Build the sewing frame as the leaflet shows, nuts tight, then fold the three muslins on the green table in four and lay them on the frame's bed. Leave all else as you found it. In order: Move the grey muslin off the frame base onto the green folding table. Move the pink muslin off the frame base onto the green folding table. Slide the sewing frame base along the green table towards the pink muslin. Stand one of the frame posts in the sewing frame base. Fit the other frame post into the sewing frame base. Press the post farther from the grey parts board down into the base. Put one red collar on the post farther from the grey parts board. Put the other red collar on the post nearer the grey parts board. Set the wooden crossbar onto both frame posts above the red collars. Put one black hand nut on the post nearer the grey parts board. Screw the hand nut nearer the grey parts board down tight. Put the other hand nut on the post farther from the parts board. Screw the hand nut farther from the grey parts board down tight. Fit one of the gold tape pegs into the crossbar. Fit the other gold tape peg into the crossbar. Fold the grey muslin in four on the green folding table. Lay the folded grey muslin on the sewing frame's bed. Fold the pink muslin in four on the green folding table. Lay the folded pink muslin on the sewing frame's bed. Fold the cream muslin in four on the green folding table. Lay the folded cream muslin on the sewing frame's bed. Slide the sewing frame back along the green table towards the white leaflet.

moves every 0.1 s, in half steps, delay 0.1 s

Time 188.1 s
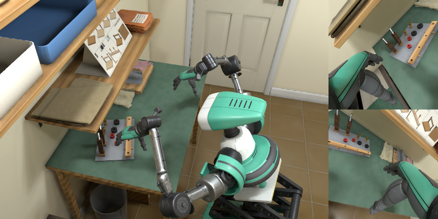C543 R529752561500600500410500544096t515488623i521606624m504606625r487607622l472604602e594746609 L467763482501600500590499456096t515512623i521394624m504394625r487393622l472396602e511769409

hold
E500490
E498465
E497433
E496409
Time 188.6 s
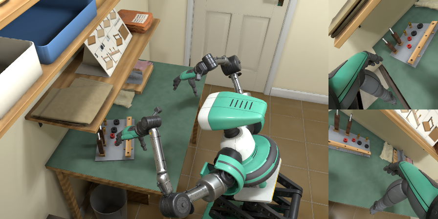C543 R529752561500600500410500544096t515488623i521606624m504606625r487607622l472604602e594746609 L467763482501600500590499456096t515512623i521394624m504394625r487393622l472396602e511769409

E496403
E497420
hold
hold
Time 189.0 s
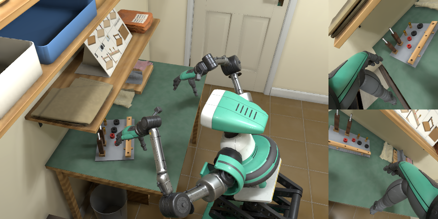C543 R529752561500600500410500544096t515488623i521606624m504606625r487607622l472604602e594746609 L467763482501600500590499456096t515512623i521394624m504394625r487393622l472396602e511769409

hold
hold
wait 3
E504503
E522516
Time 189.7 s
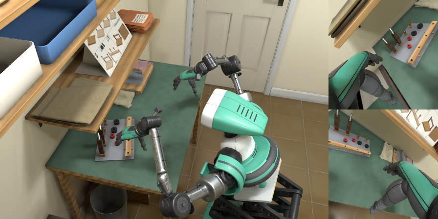C543 R529752561500600500410500544096t515488623i521606624m504606625r487607622l472604602e594746609 L467763482501600500590499456096t515512623i521394624m504394625r487393622l472396602e511769409

E552538
E586564
E618587
E640603
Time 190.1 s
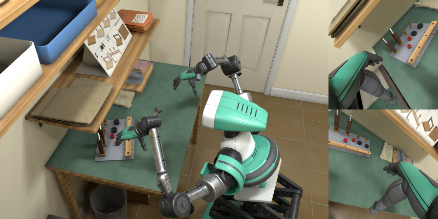C543 R529752561500600500410500544096t515488623i521606624m504606625r487607622l472604602e594746609 L467763482501600500590499456096t515512623i521394624m504394625r487393622l472396602e511769409

E650611
E648609
E633599
E607579
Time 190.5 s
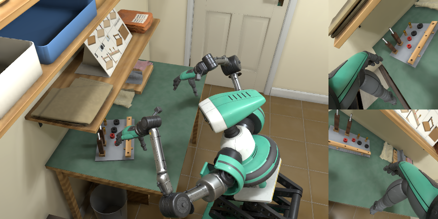C543 R529752561500600500410500544096t515488623i521606624m504606625r487607622l472604602e594746609 L467763482501600500590499456096t515512623i521394624m504394625r487393622l472396602e511769409

E571553
hold
hold
hold
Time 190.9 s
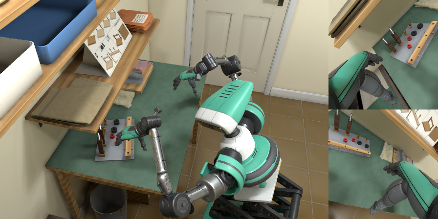C543 R529752561500600500410500544096t515488623i521606624m504606625r487607622l472604602e594746609 L467763482501600500590499456096t515512623i521394624m504394625r487393622l472396602e511769409

hold
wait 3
E494500
E477498
E451496
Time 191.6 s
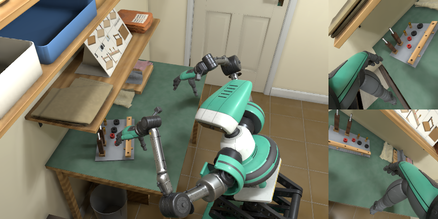C543 R529752561500600500410500544096t515488623i521606624m504606625r487607622l472604602e594746609 L467763482501600500590499456096t515512623i521394624m504394625r487393622l472396602e511769409

E421494
E393492
E367490
E347488
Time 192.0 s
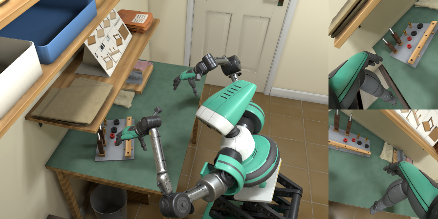C543 R529752561500600500410500544096t515488623i521606624m504606625r487607622l472604602e594746609 L467763482501600500590499456096t515512623i521394624m504394625r487393622l472396602e511769409

E333487
E325486
E323486
E329487
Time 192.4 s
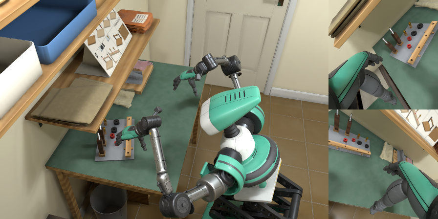C543 R529752561500600500410500544096t515488623i521606624m504606625r487607622l472604602e594746609 L467763482501600500590499456096t515512623i521394624m504394625r487393622l472396602e511769409

E341488
E359490
E383491
E411493
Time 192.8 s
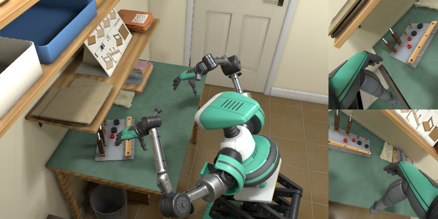C543 R529752561500600500410500544096t515488623i521606624m504606625r487607622l472604602e594746609 L467763482501600500590499456096t515512623i521394624m504394625r487393622l472396602e511769409

E442495
hold
hold
hold
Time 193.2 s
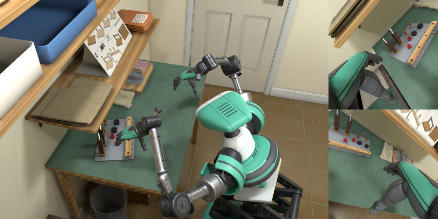C543 R529752561500600500410500544096t515488623i521606624m504606625r487607622l472604602e594746609 L467763482501600500590499456096t515512623i521394624m504394625r487393622l472396602e511769409

hold
hold
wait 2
B500497501
B502491502
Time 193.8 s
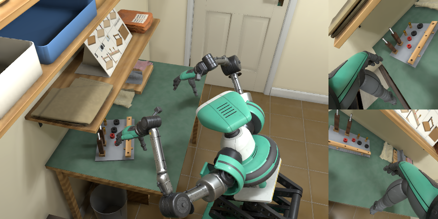C543 R529752561500600500410500544096t515488623i521606624m504606625r487607622l472604602e594746609 L467763482501600500590499456096t515512623i521394624m504394625r487393622l472396602e511769409

B504481505
R502500505 L502498505 B506471507
B507462510
B508455511
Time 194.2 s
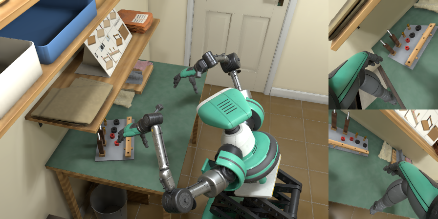C543 R530752568500600500410500543096t515488623i521606624m504606625r487607622l472604602e594746616 L469764488501600500591499458096t515512623i521394624m504394625r487393622l472396602e514769414

B510447513
B511441515
B513436517
B513432517
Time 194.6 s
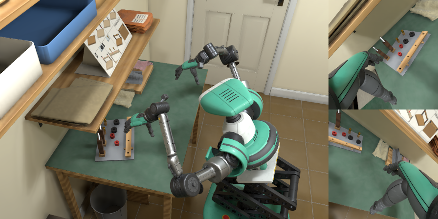C543 R533751586500600500408500539096t515488623i521606624m504606625r487607622l472604602e595746635 L475763504501600500592499461096t515512623i521394624m504394625r487393622l472396602e522769431

B514429518
B514429518
B514429518
B514431517
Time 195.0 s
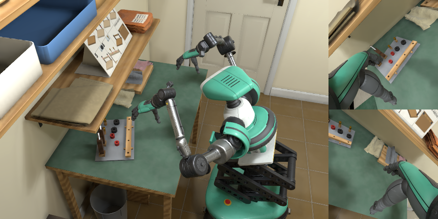C543 R535751611500600500406500534096t515488623i521606624m504606625r487607622l472604602e595746662 L482763526501600500594499466096t515512623i521394624m504394625r487393622l472396602e532769454

B513433517
B512438516
B511443515
B510450513
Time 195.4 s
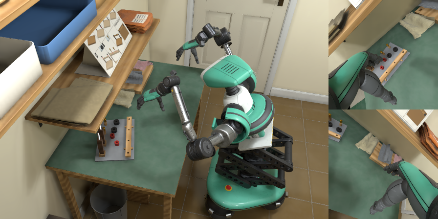C543 R536752633500600500405500530096t515488623i521606624m504606625r487607622l472604602e593746688 L487763546501600500596499471096t515512623i521394624m504394625r487393622l472396602e541769478

B508457511
B506466508
B504475506
B503485504
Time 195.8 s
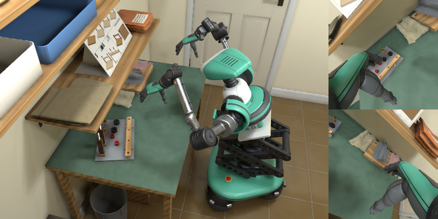C543 R536752648500600500404500527096t515488623i521606624m504606625r487607622l472604602e591746705 L489763559501600500596499473096t515512623i521394624m504394625r487393622l472396602e546769493

hold
hold
hold
hold
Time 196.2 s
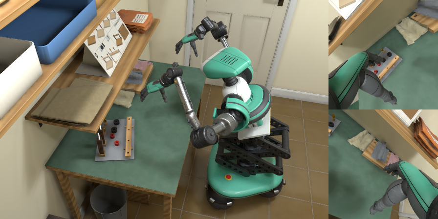C543 R536752649500600500404500527096t515488623i521606624m504606625r487607622l472604602e591746709 L489764560501600500597499474096t515512623i521394624m504394625r487393622l472396602e547769496

hold
hold
hold
hold
E510498
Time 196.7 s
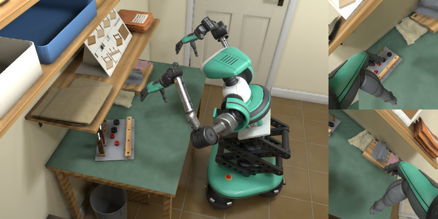C543 R536752649500600500404500527096t515488623i521606624m504606625r487607622l472604602e591746709 L489763560501600500597499474096t515512623i521394624m504394625r487393622l472396602e547769496

E535493
E569486
E600479
E618475
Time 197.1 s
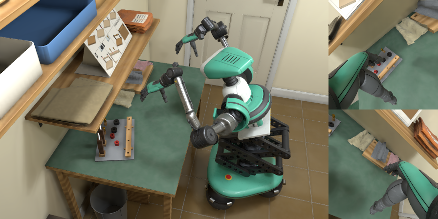C543 R536752649500600500404500527096t515488623i521606624m504606625r487607622l472604602e591746709 L489763560501600500597499474096t515512623i521394624m504394625r487393622l472396602e547769496

E618475
E599479
E565486
hold
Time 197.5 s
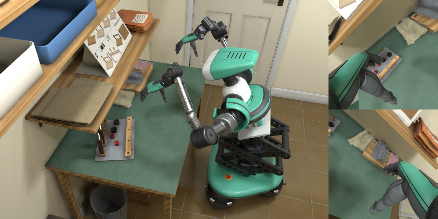C543 R536751649500600500404500527096t515488623i521606624m504606625r487607622l472604602e591746709 L489763560501600500597499474096t515512623i521394624m504394625r487393622l472396602e547769496

hold
hold
hold
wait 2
R501504508500498500500t500502501i500498501m500498500r500498500l500499501 L503506508500502500500t500498501i500502501m500502500r500502500l500501501
